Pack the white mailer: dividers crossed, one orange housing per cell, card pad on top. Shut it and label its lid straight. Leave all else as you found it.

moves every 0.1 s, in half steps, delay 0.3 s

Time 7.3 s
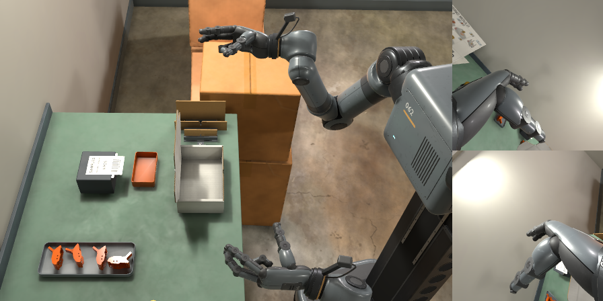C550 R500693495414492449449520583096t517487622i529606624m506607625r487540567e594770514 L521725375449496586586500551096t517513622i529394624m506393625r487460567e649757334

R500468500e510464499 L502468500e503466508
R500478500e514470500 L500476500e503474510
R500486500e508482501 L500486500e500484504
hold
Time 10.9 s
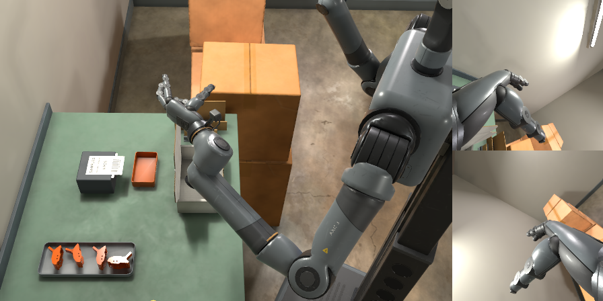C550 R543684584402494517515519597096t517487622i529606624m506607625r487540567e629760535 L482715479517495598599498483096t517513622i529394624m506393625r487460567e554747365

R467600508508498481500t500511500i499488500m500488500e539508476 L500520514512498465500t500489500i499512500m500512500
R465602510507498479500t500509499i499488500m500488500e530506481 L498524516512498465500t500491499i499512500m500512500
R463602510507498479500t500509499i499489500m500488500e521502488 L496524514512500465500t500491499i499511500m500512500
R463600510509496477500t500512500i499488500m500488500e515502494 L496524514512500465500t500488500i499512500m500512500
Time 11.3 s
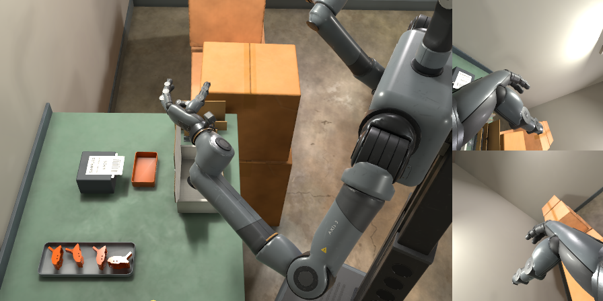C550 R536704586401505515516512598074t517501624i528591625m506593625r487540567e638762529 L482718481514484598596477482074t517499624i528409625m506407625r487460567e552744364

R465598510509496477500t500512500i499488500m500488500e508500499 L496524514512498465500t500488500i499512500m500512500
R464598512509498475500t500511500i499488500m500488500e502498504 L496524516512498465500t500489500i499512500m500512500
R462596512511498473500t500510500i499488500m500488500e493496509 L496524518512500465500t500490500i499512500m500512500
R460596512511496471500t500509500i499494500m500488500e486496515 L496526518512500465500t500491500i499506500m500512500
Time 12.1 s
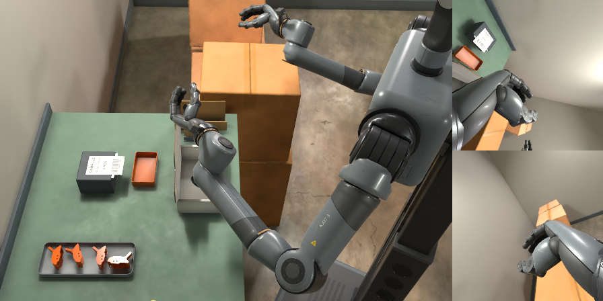C550 R519748591410541515513492599024t517525624i525566625m506565625r487540567e639762530 L479728488498462592572435474024t517475624i525434625m506436625r487460567e546740364

R470564513506498462500t500503500m500498500r500500501 L494526515510496467500t500497500m500502500
R475564511502500462500t500501500i500500501r500500501 L494526515512498465500t500495499i500502499m500502499
R477572509498502464500t501514497i499493498m500494498r500500498 L496526516512496465500t501483495i499508497m500508497r500499498
R479580506494504463500t500501500i500499500m500499500r500500499e448488512 L498528516510496465500t499500500i500500499m500500501r500500501
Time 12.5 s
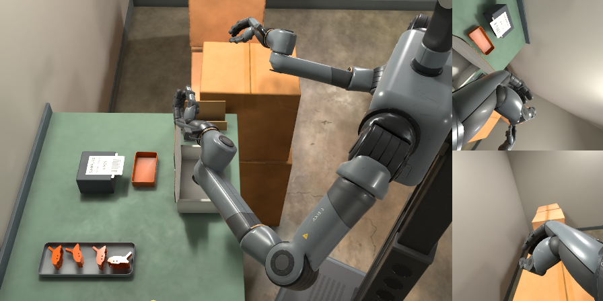C550 R512766594424563517508483598017t517529623i525562625m506562624r487541567e631760536 L478734491485456589553421470017t517471623i525438625m506437624r487460566e540735365

R479592504492504465500i500502500m500501500e445486508 L496528514510496465500t500496499i500501500m500502500r500500499
R478596501492504467500r500500501e439486501 L498528514510496465500t499508503i500494502m500495502r500500502
R474586495494502465500 L498526514510494465500r500500501
R475564491498498464500 L498526514510492467500t500505502m500497501e482488512
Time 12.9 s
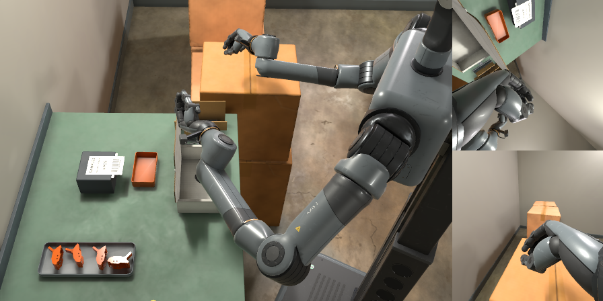C550 R508784596444582516505485599011t517533623i525560624m506561624r487540566e620757538 L477740494471455584531412464007t517464622i525441623m506440624r487460566e536733367

R481538488501496470500 L501528512510492467500e486494513
R490518485504494480500 L503528512510492465500e484494512
R497506490503496488500 L505526513508492465500e484492514
L506524515508490467500e486494515
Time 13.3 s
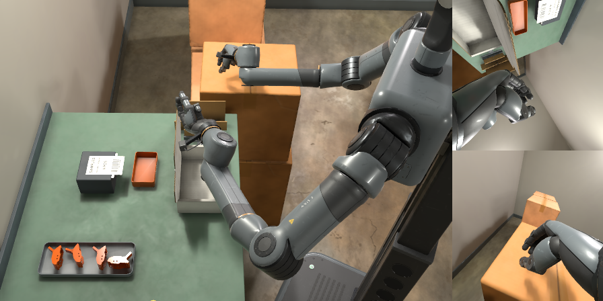C550 R504799595466593514501486599015t517531623i525562625m506562624r487540566e607753538 L476746497455458579510410458015t517469624i525437625m506437625r487460567e533731370

L506528515510490467500e486496516
L507526513508490469500e488496515
L503516508504494480500e493498509
hold
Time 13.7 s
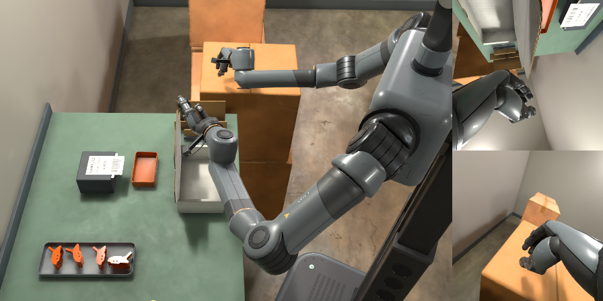C550 R504800593471595515499484599015t517531623i525562625m506562624r487540566e605753537 L476753500440466572490413451015t517469624i525437625m506437625r487460567e530731373

hold
L500498498500500500500
hold
hold
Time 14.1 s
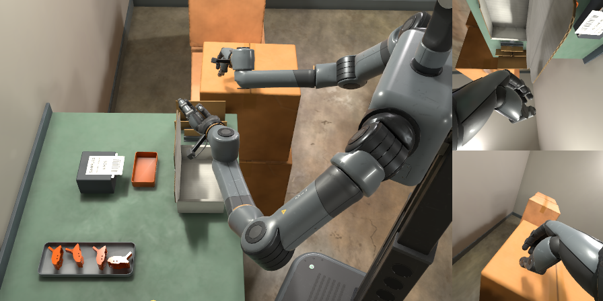C550 R503800594471595515499484599015t517531623i525562625m506562624r487540566e605753537 L476755501435470570484415449015t517469624i525437625m506437625r487460567e529731374

L503510506504494486500
L507522513507488473500
L510528517508486467500
L510528517508486467500
L512528518508484467500
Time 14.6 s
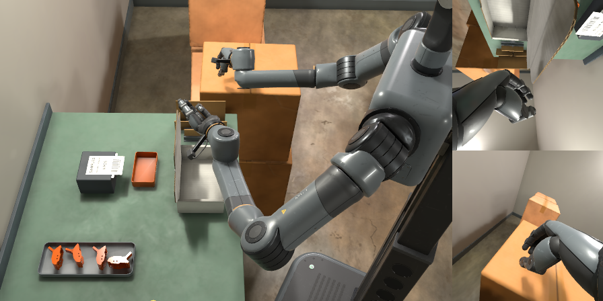C550 R503800593471595515499484599015t517531623i525562625m506562624r487540566e605753537 L476757502431474567479418447015t517469624i525437625m506437625r487460567e528731376

L510528515506484466500
L512528518506484466500
L512528518506482468500
L514528520506480468500
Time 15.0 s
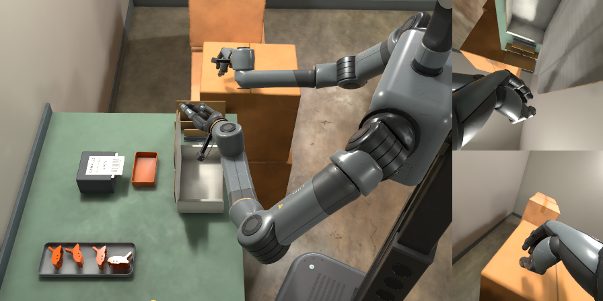C550 R503800594471595515499484599015t517531623i525562625m506562624r487540566e605753537 L478763505419489558466428439015t517469624i525437625m506437625r487460567e527732381

L514528522506480468500
L514528522506482468500
L513528524506482468500
L511528523505480470500
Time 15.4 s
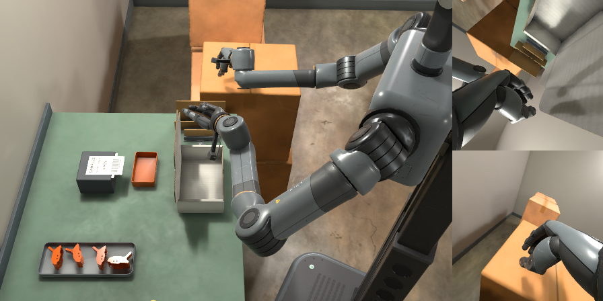C550 R503800593471595515499484599015t517531623i525562625m506562624r487540566e605753537 L481770509411508546459440431015t517469624i525437625m506437625r487460567e526736387

L513528524505480470500
L513530526503480470500
L513530526503480470500
L513530528505478470500
